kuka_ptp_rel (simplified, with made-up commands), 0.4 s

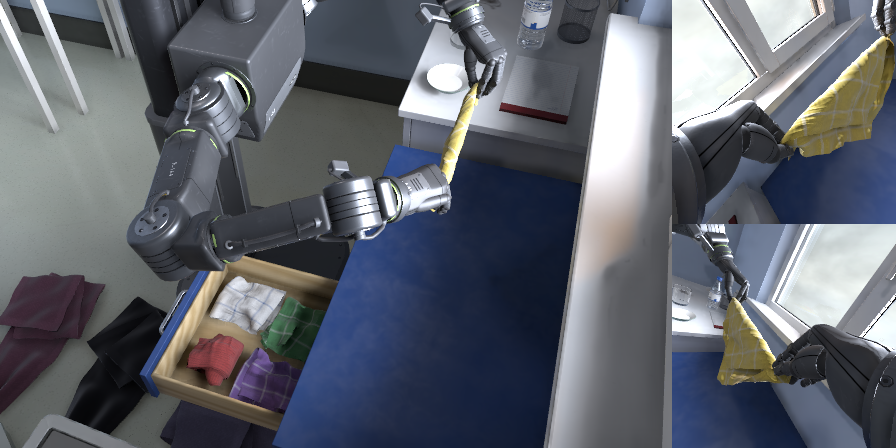R joints 105 79 -84 96 135 -61 -24, 498 -298 454, 9 48 -87, 69 60 40, 0, tips 13 40 105, 19 44 106, 4 42 107, -10 39 103, -23 40 92. L joints 115 34 -93 105 84 -55 58, 522 -13 439, 5 -28 -96, -89 42 -17, 0, tips 10 -35 104, 15 -42 105, 3 -41 105, -11 -38 102, -23 -40 92. Torso joints 567. Base. Camera 606 -992 1217, -23 60 -77, 95 32 -3

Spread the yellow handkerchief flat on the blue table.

R: PTP_REL {A1 -3.17, A2 -0.78, A3 -2.00, A4 -0.36, A5 0.44, A6 1.30, A7 7.27}
L: PTP_REL {A1 6.26, A2 -2.96, A3 -0.87, A4 1.88, A5 -6.38, A6 -6.82, A7 2.59}
L: GRIP(0.1)
